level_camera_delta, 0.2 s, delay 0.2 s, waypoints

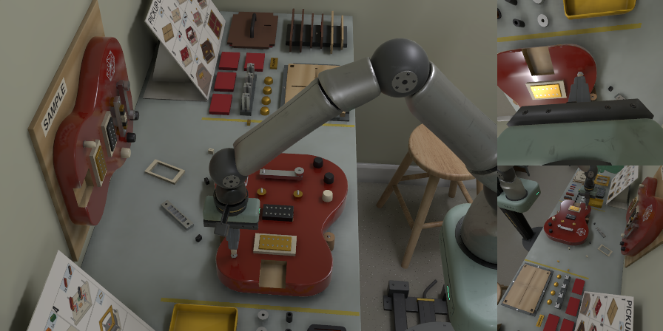R -54 1103 877, 0 100 -1, -100 0 9, 0. Base. Camera 1207, -1 70 71, 100 2 0

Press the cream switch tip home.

R500517501500500500501 B500500500
